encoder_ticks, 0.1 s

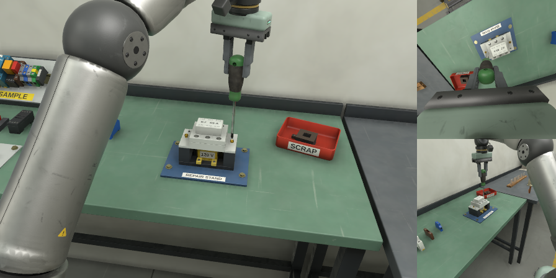R joints 21 32 -4 52 2 96 -7, 577 -233 244, 0 0 -100, 30 95 0, 31. Torso joints 416. Camera -161 -262 535, 84 9 -54, 14 -99 4
2292,2409,2003,2639,2072,3144,1970,31,416

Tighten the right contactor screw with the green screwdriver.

2324,2407,2063,2643,2041,3142,1650,22,416
